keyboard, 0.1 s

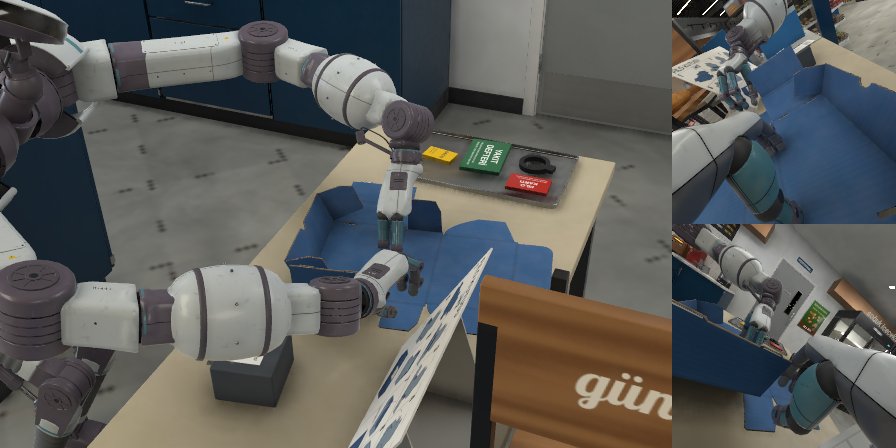R 67 1014 1219, 30 87 39, 52 -49 70, 31, tips 22 32 153, 30 83 154, 5 84 154. L 70 1062 1451, 0 100 -1, 15 1 99, 90, tips 21 0 153, 30 -111 154, 6 -111 154. Base. Camera 1084, -3 57 82, 100 4 0

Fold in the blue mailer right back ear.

R> f15 q3 L> x2
